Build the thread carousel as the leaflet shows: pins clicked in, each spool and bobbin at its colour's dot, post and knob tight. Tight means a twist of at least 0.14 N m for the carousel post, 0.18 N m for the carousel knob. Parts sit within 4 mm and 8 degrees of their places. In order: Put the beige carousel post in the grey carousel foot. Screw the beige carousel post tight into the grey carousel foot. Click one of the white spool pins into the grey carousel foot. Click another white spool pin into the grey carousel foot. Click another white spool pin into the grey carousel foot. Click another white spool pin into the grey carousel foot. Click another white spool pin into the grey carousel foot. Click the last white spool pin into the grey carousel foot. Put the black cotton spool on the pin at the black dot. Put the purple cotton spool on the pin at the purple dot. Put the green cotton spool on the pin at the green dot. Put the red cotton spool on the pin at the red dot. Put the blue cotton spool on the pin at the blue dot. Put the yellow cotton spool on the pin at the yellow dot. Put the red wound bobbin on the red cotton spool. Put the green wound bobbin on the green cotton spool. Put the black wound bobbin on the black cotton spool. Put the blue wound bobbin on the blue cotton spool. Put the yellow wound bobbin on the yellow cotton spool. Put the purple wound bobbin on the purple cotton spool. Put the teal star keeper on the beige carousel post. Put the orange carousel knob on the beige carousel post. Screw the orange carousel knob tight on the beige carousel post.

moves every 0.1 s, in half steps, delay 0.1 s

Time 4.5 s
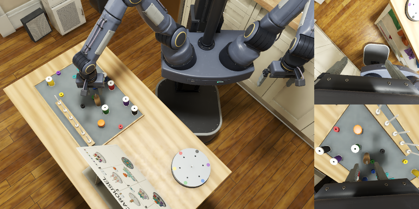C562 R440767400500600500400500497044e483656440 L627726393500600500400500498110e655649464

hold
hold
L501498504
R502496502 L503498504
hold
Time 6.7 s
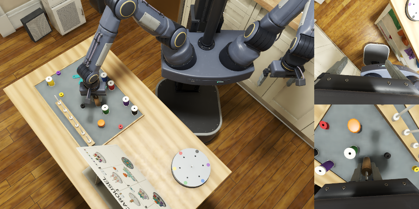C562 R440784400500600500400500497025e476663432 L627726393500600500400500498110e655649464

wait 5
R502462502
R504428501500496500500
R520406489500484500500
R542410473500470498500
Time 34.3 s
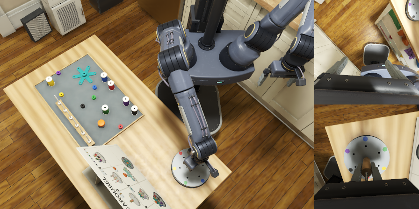C562 R551779323500600500412500453025e522681385 L627726393500600500400500498110e655649464

R500498502500616500500
R499498504500616500500
R499498504500614500500
R500498502502612500500
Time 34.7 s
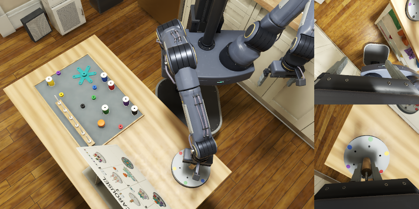C562 R550779323500600500406500533025e529679387 L627726393500600500400500498110e655649464

R500498502502612500500
R502498502500614500500
R502498502500612500500
R502498502500614500500e528500504
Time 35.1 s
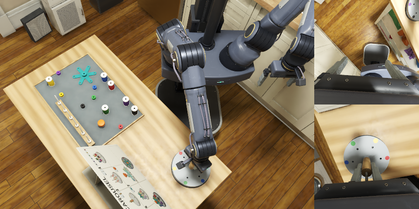C562 R550779323500600500461500592025e536679388 L627726393500600500400500498110e655649464

R500498502500612500500
R500498502500614500500
R500498502500614500500
R500498502500612500500
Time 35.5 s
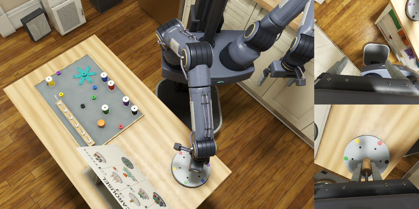C562 R550779323500600500549500587025e542679389 L627726393500600500400500498110e655649464

R502498502500616500500
R500498502500614500500
R500498502500606500515
R500498502500568500510
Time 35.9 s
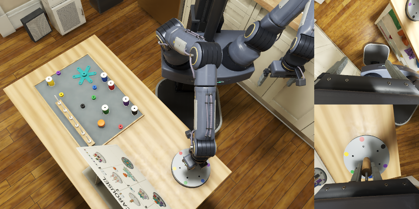C562 R550779323500600500594500534025e550680391 L627726393500600500400500498110e655649464

R500498502500526500500
hold
hold
hold
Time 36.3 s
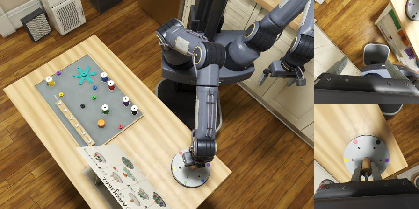C562 R550779323500600500597500523025e551680391 L627726393500600500400500498110e655649464

hold
hold
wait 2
R500498502500454500500
R500498502500408500500
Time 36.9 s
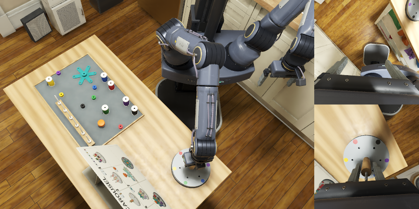C562 R551779323500600500597500525035e550680391 L627726393500600500400500498110e655649464

R498498502500388500500
R498500502500386500500
R498498500500386500500
R500498502500388500500
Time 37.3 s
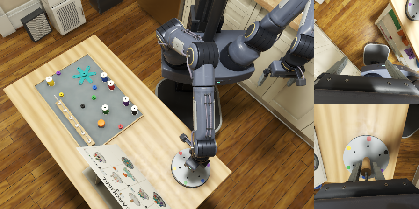C562 R551779323500600500540500592035e543679389 L627726393500600500400500498110e655649464

R500498502500384500500
R500498502500388500500
R498498502500388500500
R500498502500386498500
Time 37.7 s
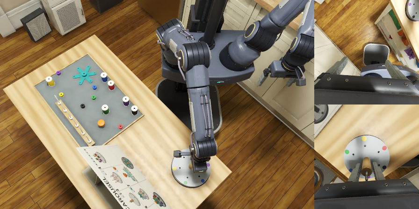C562 R551779323500600500469500595035e536678388 L627726393500600500400500498110e655649464

R498498502500386498500
R498498502500386500500
R500500502500386500500
R500500502500388500500
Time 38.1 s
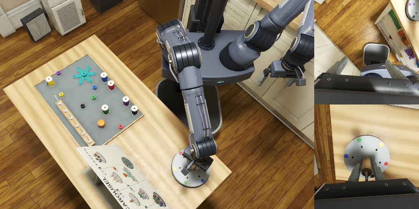C562 R551779323500600500409500541035e529679387 L627726393500600500400500498110e655649464

R500498502500388500500
R500498502500388500500
R500498502500388500500
R500500502500386500500
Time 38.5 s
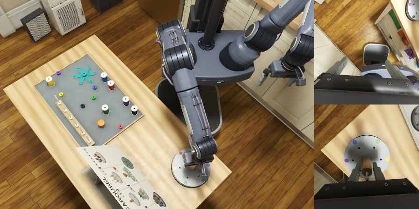C562 R551779323500600500408500462035e523681385 L627726393500600500400500498110e655649464

R500500502500386500500
R498500502500384500500
R498498502500386500500
R500498502500386500500e469520494
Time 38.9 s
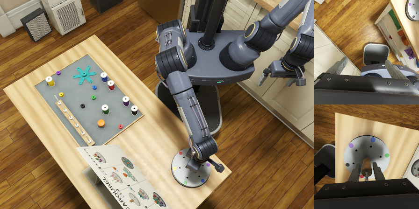C562 R550779323500600500465500406035e517684384 L627726393500600500400500498110e655649464

R500498502500384500500
R500498502500388500500
R500498502500388498500
R500500502500394498500
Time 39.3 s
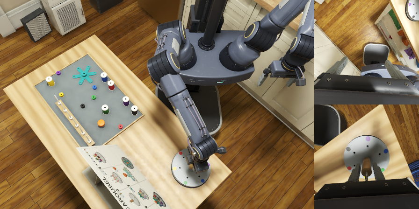C562 R551779323500600500545500411035e511688383 L627726393500600500400500498110e655649464

R498500502498430500500
R500498502
hold
R500498502500500500465
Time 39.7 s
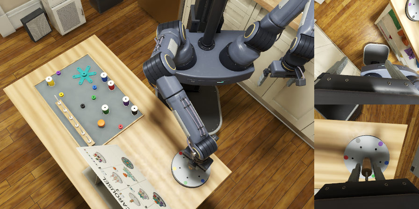C562 R551779323500600500577500437035e510689383 L627726393500600500400500498110e655649464

hold
hold
hold
hold
